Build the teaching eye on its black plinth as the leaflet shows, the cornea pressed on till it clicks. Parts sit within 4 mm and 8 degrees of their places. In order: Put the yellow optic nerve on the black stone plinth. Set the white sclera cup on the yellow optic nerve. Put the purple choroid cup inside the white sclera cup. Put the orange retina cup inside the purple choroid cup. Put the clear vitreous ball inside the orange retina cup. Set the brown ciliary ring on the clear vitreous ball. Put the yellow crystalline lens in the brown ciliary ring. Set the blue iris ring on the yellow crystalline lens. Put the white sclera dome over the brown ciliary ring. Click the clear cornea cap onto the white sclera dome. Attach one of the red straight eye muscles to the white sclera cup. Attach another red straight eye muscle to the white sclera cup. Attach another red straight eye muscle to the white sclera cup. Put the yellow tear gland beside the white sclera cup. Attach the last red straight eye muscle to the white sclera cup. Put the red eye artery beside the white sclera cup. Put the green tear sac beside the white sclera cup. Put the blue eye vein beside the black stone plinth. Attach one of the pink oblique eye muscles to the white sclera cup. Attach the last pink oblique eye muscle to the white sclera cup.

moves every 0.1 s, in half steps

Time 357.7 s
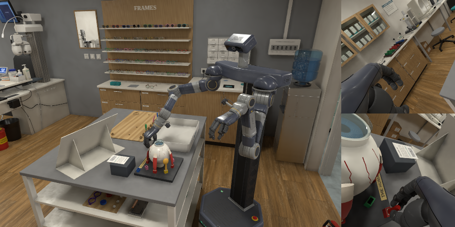C522 R464695577500600496411498454004t516536624i524555626m506556626r490542559l479540554e507627667 L552631491467592479573539556039t515480624i524426625m506427625r490460566l478461559e607668521

hold
hold
R502502501t500503499i500499499m500498499
Rt500501500i500499500m500499500
R502500501t500499500i500501500m500501500
R502496501t500498500i500503500m500503500
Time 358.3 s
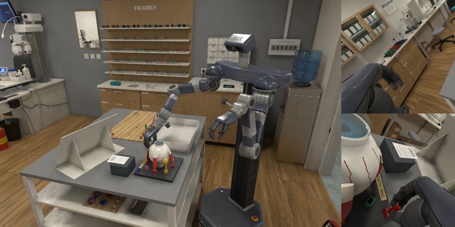C522 R464695577500600496411499454005t516536625i524556626m506556626r490542559l479540554e506626667 L552631491467592479573539556039t515480624i524426625m506427625r490460566l478461559e607668521

R502476501t500496500i500504500m500504500
R501456503t500495500i500506500m500506500
R500452509500498500500t500488500i500513500m500512500r500500502l500499502
R500460518500496500500t500487500i500515500m500515500l500498503e499472520
R493468539500490500500e507470537
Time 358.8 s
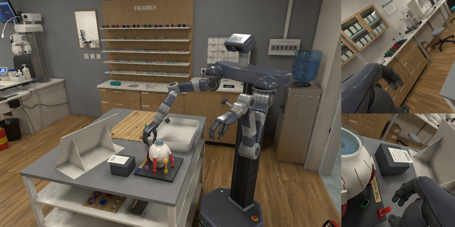C522 R464686579500600496412498453030t515524625i524569626m506569626r490542561l479539555e506621670 L552631491467592479573539556039t515480624i524426625m506427625r490460566l478461559e607668521

R486478562498484499500r500500502l501499502e519472558
R483484583498478499500l500500502
R481488595501474498500r499500502
R479490599501472498500r499500502
R479492599498474499500l500500501
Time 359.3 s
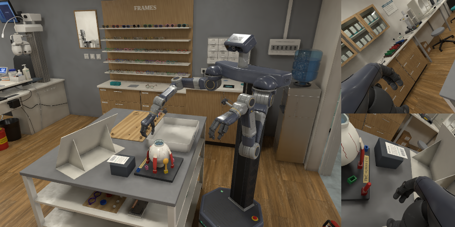C522 R459682602502600497423499436040t515519624i524575626m506575626r490542563l478539558e515615688 L552631491467592479573539556039t515480624i524426625m506427625r490460566l478461559e607668521

R479494599498474499500l501500501
R481496600501472498500r500499501
R484498599501472498500e536522531
R484498599501472498500e528522520
R482500598501472498500r500499501e520526510
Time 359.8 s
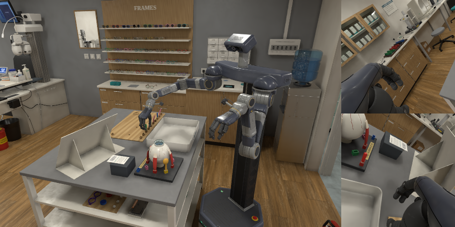C522 R453681629504600497442500419040t515519624i524575626m506575626r490541565l479538559e526620699 L552631491467592479573539556039t515480624i524426625m506427625r490460566l478461559e607668521

R482502598500474500500e510522503
R484504599500474500500e501512498
R485506597501474498500e489502490
R484510592501476498500
R486512584500478500500
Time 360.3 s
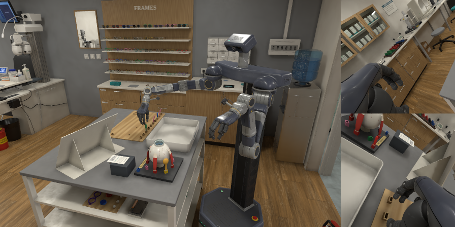C522 R448683656506600497462500407040t515519624i524575626m506575626r490540566l479538559e526623698 L552631491467592479573539556039t515480624i524426625m506427625r490460566l478461559e607668521

R492518563500482500500
R496520540503488499500
R499512520
hold
hold
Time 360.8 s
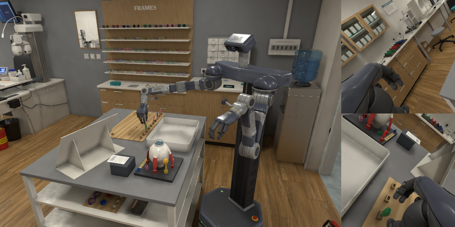C522 R446687666507600498471500404040t515519624i524575626m506575626r490540566l479538559e522624694 L552631491468592479573539556039t515480624i524426625m506427625r490460566l478461559e607668521

hold
R504518500t500504500i500494500m500495500
R504536500499500502500t500505500
R505540498t500505500i500493500m500494500
R505532498t500504500i500493500m500494500
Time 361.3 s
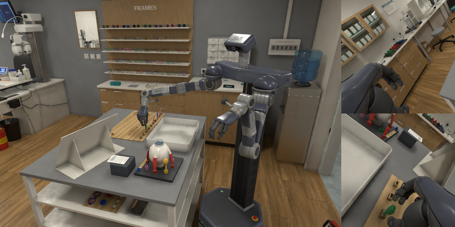C522 R447693666506600498471500404031t516524624i524569626m506570626r490540566l479538559e522628693 L552631491468592479573539556039t515480624i524426625m506427625r490460566l478461559e607668521

R505518498t499504500i500493500m500494500
Rt499504500i500493500m500494500
Rt500504500i500493500m500494500
Rt500505500i500493500m500494500
Rt500505500i499493500m500494500
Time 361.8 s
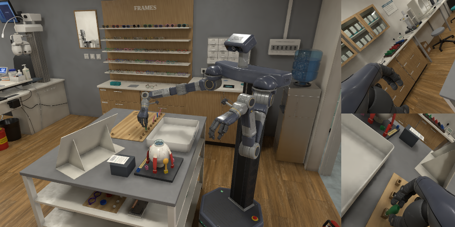C522 R447696666506600498471500404015t515529625i524558626m506561626r490540566l479538559e522629692 L552631491467592479573539556039t515480624i524426625m506427625r490460566l478461559e607668521

Rt500500499i499498499m500494500
Rm500494500
Rt501505499i499495498m500499499
Rt501511498i499492498m500498498r500500499l500501499
Rt501514497i499492498m500497497r500500497l501500497
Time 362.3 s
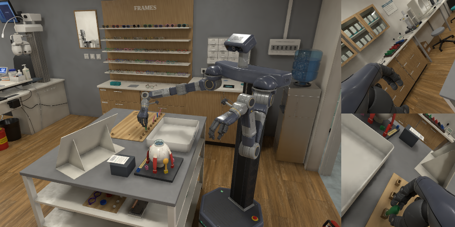C522 R447696666506600498471500404012t515529624i524556626m506557626r490540566l479539559e522629692 L552631491468592479573539556039t515480624i524426625m506427625r490460566l478461559e607668521

hold
Rt501511497r500500497l501500497
R503494499t501510498r500500497l501500497
R503474499t501509498i498493498e497482507
R504452497r500501497l500501498
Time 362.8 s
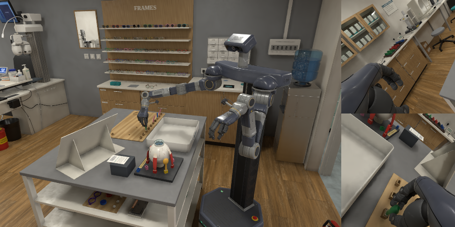C522 R447694666506600498471500404011t515530625i525556626m506557625r490540561l480539554e523628693 L552631491468592479573539556039t515480624i524426625m506427625r490460566l478461559e607668521

R506438487500502500500t501508498m500497499
R509432473500506500500i499494498
R512434452500510500500m500498499r500501499l500501500
R516440434500514500500e514472522
R521446419500518500500t501507498r500501500
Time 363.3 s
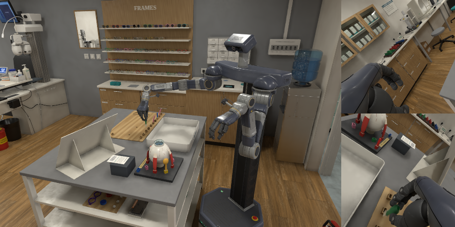C522 R449677656506600498464500407011t514530625i525556626m506557625r490541559l479540553e526621700 L552631491468592479573539556039t515480624i524426625m506427625r490460566l478461559e607668521

R524454409500520500500
R524462405498522499500e502480505
R524468403498522499500e492474498
R524474403499524502500e484468492
R525480401499524502500e479462488
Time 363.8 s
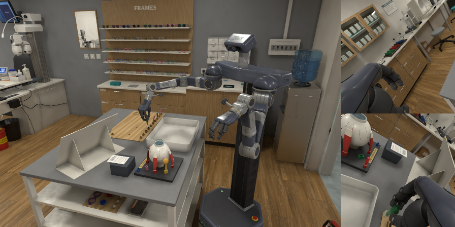C522 R454668633506600497448501415011t514530624i525555626m506557625r490542559l479541553e526613701 L552631491468592479573539556039t515480624i524426625m506427625r490460566l478461559e607668521

R525484401498524499500t502508498
R526488399498524499500
R526492399500524500500e455458454
R526496399500524500500e452456444
R526502399499526502500e452466437
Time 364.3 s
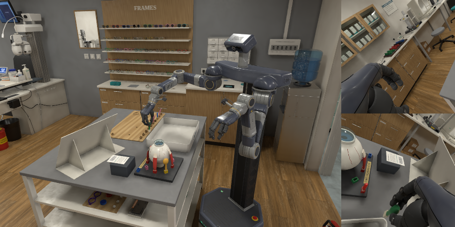C522 R461665603505600496429501430011t514530624i525555626m506557625r490542559l479541553e516602691 L552631491468592479573539556039t515480624i524426625m506427625r490460566l478461559e607668521

R527508402499526502500e451480426
R527516402498524499500e454492420
R525524406498524499500e457508415 Le500500500
R524534414500522500500t503509498i498494498m500497499
R523544424499520502500r500500499
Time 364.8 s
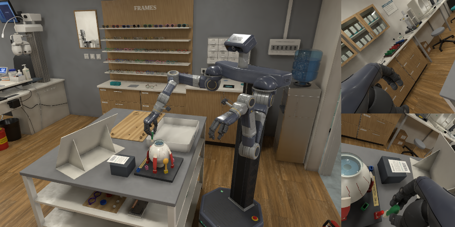C522 R467671577504600495415500447011t515530624i525556626m506557625r490542559l479541553e504601669 L552631491467592479573539556039t515480624i524426625m506427625r490460566l478461559e607668521

R520554441499516502500
R515558456500512500500i498493498l500500499e487540443
R509554476500508500500r500501499e494534462
R505544489e498526477
R504524497
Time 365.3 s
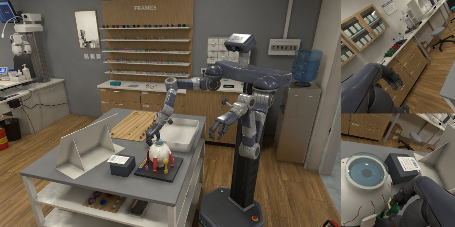C522 R470686566503600494411500455011t515530624i525556627m506557625r490542558l478541552e501611656 L552631491468592479573539556039t515480624i524426625m506427625r490460566l478461559e607668521

R502506501
hold
hold
R502498501498500499500
R499500502495502497500
R498502504493502497500
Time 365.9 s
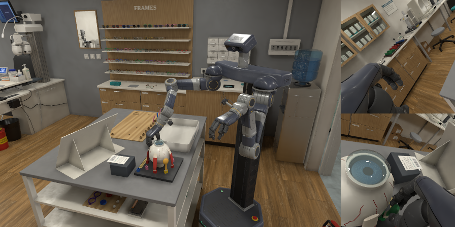C522 R470687566504600492410500456011t515530624i525556627m506557625r490542558l478541552e501612657 L552631491467592479573539556039t515480624i524426625m506427625r490460566l478461559e607668521

R500504504
R502506501
hold
R503504499
R502504501
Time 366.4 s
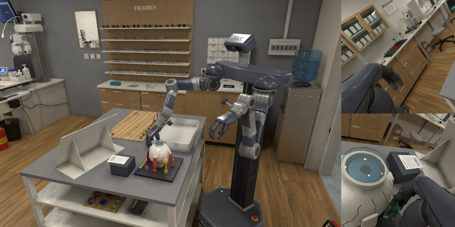C522 R470688566505599491410500456011t515530624i525556627m506557625r490542558l478541552e501614658 L552631491467592479573539556039t515480624i524426625m506427625r490460566l478461559e607668521

R502506501
R502508501
R504510502
R504510502
R502510501
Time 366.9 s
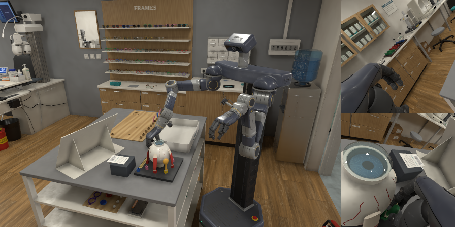C522 R470691566505599491410500456011t515530624i525556627m506557625r490542558l478541552e502616657 L552631491467592479573539556039t515480624i524426625m506427625r490460566l478461559e607668521

R502510501
R502508501
R502504501
hold
hold
E497500
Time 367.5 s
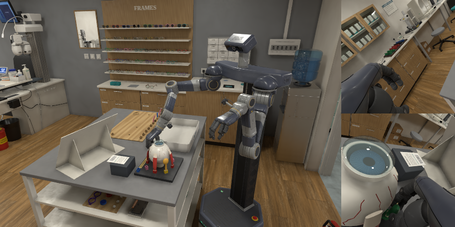C522 R470693566505599491410500456011t515530624i525556627m506557625r490542558l478541552e502617657 L552631491467592479573539556039t515480624i524426625m506427625r490460566l478461559e607668521

E480500
E455500
E436500
E436500
E456500
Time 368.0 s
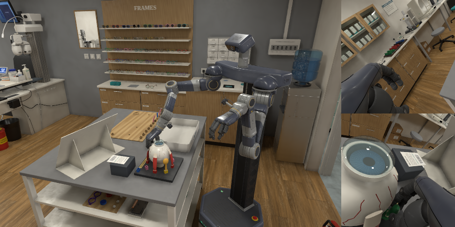C522 R470693566505599491410500456011t515530624i525556627m506557625r490542558l478541552e502617657 L552631491467592479573539556039t515480624i524426625m506427625r490460566l478461559e607668521

hold
hold
hold
hold
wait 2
Rt500506499i498495498m500498499
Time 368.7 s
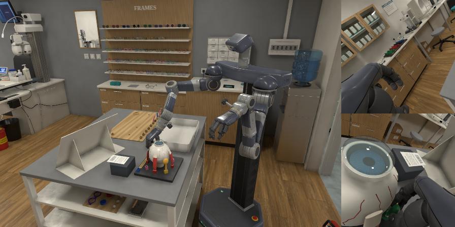C522 R470693566505599491410500456011t515530624i525556627m506557625r490542558l478541552e502617657 L552631491467592479573539556039t515480624i524426625m506427625r490460566l478461559e607668521

R502502500t500502500i499498500m500499500
Rt500499500i500501500m500501500
R502496502t500498500i500502500m500503500
R501476504t500497500i500505500m500504500e498484502
R499456506t500496500i500505500m500506500e497470508
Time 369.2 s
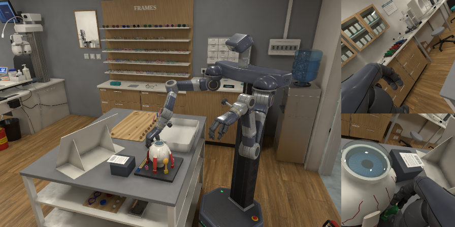C522 R470690566505599491410500456018t515527625i525559627m506560625r490542558l478541552e502616658 L552631491468592479573539556039t515480624i524426625m506427625r490460566l478461559e607668521

R495452509t500491500i499512499m500512500r500500502l501498502e497468506
R486460516502502502500t500494500i499512499r500497504l501498503
R469472532506502503500t500498500i499509499r500497504l500499505
R453480548508504501500r500499503l500500504
R440482564510506501500r500500502e504476525
